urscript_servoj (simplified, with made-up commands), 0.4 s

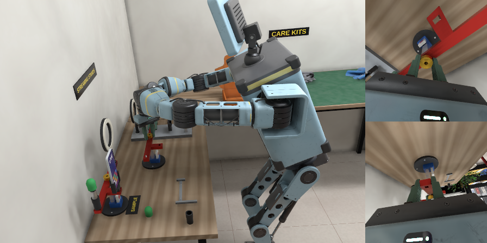R joints 84 35 -55 79 -84 78 -56, 579 -140 937, 0 64 -77, -100 0 0, 26. L joints 115 -1 -96 56 -85 86 4, 579 -22 958, 0 0 -100, 79 61 0, 29. Torso joints 440. Base. Camera 342 1261 1703, 5 -88 -47, -100 -1 -9
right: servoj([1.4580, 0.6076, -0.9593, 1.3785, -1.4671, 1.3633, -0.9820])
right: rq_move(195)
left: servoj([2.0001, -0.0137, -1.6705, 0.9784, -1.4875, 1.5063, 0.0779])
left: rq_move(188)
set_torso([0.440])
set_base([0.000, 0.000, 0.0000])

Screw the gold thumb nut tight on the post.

right: servoj([1.4579, 0.6069, -0.9593, 1.3774, -1.4654, 1.3656, -0.9860])
right: rq_move(255)
left: servoj([1.9909, -0.0124, -1.6495, 0.9790, -1.5069, 1.5185, -0.7755])
left: rq_move(253)
